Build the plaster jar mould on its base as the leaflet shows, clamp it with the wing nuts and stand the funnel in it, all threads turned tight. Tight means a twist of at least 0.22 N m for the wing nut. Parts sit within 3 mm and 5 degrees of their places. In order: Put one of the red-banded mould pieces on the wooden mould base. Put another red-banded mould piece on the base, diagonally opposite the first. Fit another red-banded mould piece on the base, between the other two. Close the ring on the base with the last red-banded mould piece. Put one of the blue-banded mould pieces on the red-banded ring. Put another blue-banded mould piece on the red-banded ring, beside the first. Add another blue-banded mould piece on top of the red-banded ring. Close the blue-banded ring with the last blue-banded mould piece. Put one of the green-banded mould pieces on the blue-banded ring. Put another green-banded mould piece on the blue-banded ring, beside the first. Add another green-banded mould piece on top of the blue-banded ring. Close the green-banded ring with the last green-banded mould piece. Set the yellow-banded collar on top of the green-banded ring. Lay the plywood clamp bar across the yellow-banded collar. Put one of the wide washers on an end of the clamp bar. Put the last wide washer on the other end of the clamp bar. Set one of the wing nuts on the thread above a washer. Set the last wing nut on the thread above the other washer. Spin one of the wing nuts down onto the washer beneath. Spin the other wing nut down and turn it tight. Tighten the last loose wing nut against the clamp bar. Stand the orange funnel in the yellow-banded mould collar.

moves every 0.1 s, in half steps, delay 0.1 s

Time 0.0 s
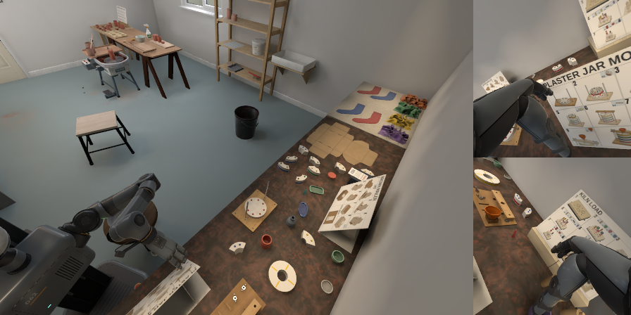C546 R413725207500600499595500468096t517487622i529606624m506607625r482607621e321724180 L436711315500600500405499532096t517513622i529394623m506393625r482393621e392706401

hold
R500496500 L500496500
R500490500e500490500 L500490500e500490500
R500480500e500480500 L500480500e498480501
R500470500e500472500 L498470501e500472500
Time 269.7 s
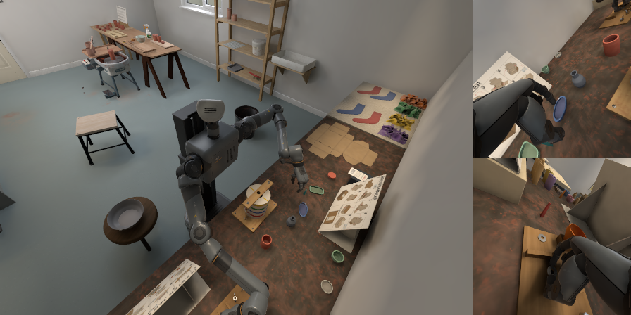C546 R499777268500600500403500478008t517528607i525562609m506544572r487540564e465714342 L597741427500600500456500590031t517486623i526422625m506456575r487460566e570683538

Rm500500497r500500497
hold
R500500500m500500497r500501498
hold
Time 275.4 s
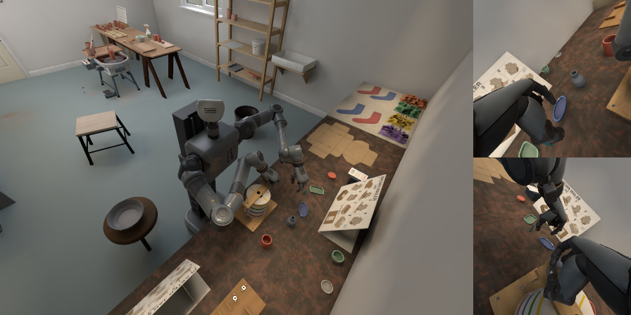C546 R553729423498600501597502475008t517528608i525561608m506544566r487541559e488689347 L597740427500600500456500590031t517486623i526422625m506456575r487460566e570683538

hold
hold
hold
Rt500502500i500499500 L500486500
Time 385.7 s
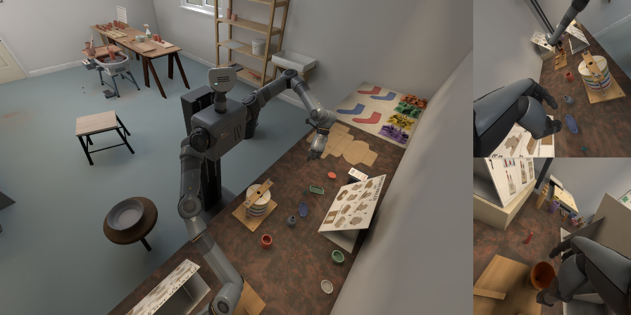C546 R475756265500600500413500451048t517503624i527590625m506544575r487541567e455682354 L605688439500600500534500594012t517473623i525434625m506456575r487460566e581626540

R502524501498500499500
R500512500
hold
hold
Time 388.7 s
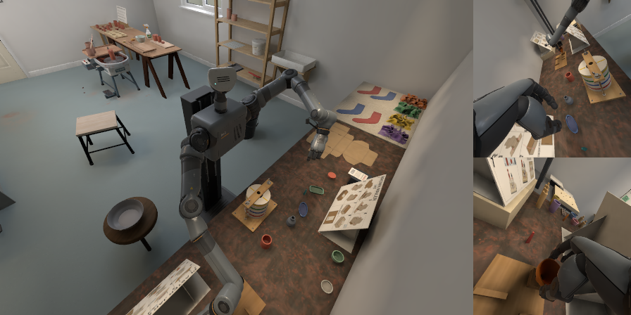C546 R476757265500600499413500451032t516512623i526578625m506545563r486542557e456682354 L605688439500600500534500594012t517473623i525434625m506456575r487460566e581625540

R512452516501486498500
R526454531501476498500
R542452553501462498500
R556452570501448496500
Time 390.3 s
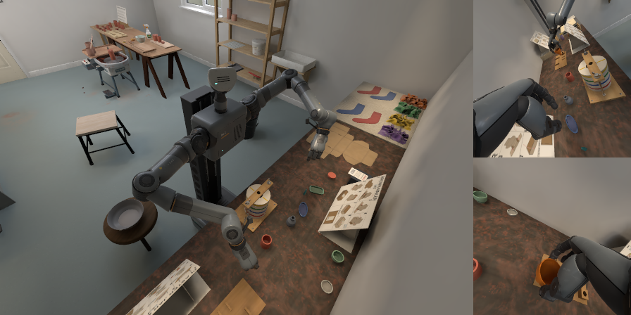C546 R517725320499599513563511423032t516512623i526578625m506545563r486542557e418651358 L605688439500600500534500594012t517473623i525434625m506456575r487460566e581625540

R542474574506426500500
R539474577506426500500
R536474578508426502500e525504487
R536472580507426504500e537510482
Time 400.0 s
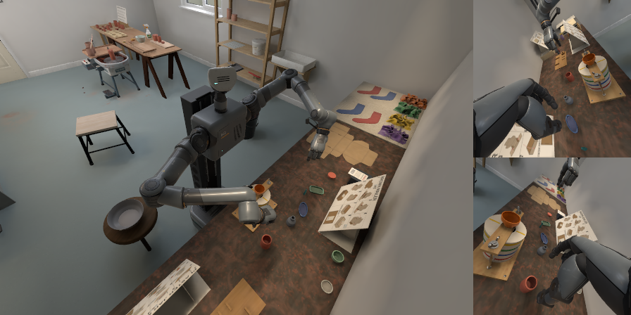C546 R534708354500600500587500550048t516502624i527590625m506543575r487540567e427654354 L605688439500600500534500594012t517473623i525434625m506456575r487460566e581625540

hold
hold
hold
hold
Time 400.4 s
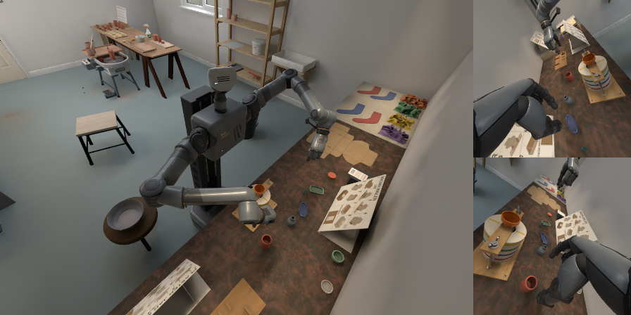C546 R534708354500600500587500550048t516502624i527590625m506543575r487540567e427654354 L605688439500600500534500594012t517473623i525434625m506456575r487460566e581625540

done
